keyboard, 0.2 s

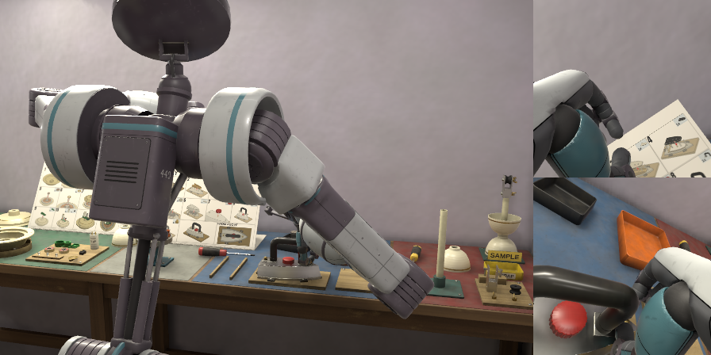R 140 617 1688, 1 100 -1, 60 0 80, 0, tips 24 44 133, 27 72 136, 9 54 88. L -162 335 2027, 12 93 35, -29 37 -88, 5, tips 25 -40 134, 26 -77 136, 9 -54 92. Base. Camera 677, 0 20 98, 100 0 0

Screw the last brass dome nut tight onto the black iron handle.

R> d1 w1 q23 z4 thumb -1 -4 0 index -1 2 0 L> x1
